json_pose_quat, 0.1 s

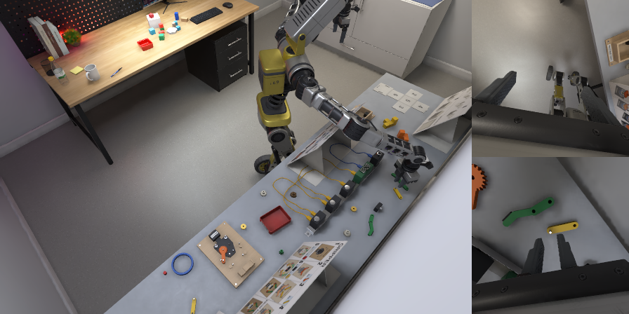R 444 -584 61, 1 0 -100, 10 -100 0, 24. L 370 260 347, 0 0 -100, 0 -100 0, 110. Base. Camera -364 -1306 1303, 4 63 -78, 99 -12 -5
{"right": {"position": [0.444, -0.584, 0.061], "rotation": [0.002, 0.999, 0.048, 0.003], "gripper": 0.024}, "left": {"position": [0.370, 0.260, 0.347], "rotation": [0.000, 1.000, 0.000, 0.000], "gripper": 0.110}, "base": [0.000, 0.000, 0.000]}

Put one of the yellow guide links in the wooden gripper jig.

{"right": {"position": [0.445, -0.584, 0.044]}}
